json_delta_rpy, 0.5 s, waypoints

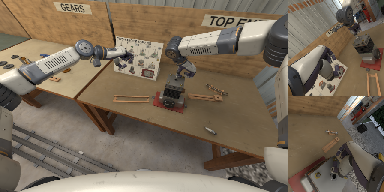R 611 -236 217, -1 0 -100, 15 -99 0, 11, tips 17 28 106, 18 65 107, 7 43 74, -10 41 66, -22 40 59. L 639 85 292, 22 -45 -87, -39 77 -50, 10, tips 18 -29 106, 18 -65 108, 6 -44 74, -10 -40 66, -21 -39 59. Base. Head 0 50. Camera 126 1 632, 64 0 -77, 0 -100 0

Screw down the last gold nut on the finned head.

{"right": {"position": {"x": 2.7, "y": -0.6, "z": 0.4}, "rotation": {"roll": 0.4, "pitch": -0.2, "yaw": 66.1}, "grip": 0.10, "thumb": {"thumb_x": 0.1, "thumb_y": -0.5, "thumb_z": 0.8}, "index": {"index_x": -0.2, "index_y": -0.1, "index_z": -0.1}, "middle": {"middle_x": 0.0, "middle_y": 0.2, "middle_z": -0.6}, "ring": {"ring_x": 0.0, "ring_y": -0.8, "ring_z": 0.1}, "little": {"little_x": 1.0, "little_y": -1.0, "little_z": 1.0}}, "left": {"position": {"x": 0.0, "y": -0.8, "z": -0.2}, "rotation": {"roll": 0.1, "pitch": 0.0, "yaw": 0.0}, "thumb": {"thumb_x": 0.3, "thumb_y": 0.4, "thumb_z": -0.2}, "middle": {"middle_x": -0.8, "middle_y": -0.1, "middle_z": -0.3}, "ring": {"ring_x": 0.0, "ring_y": 0.0, "ring_z": 0.1}, "little": {"little_x": 0.5, "little_y": 0.0, "little_z": -0.2}}, "base": {"forward": -0.1, "left": 0.0, "turn_left": 0.0}, "head": {"pan": -1.0, "tilt": -0.1}}
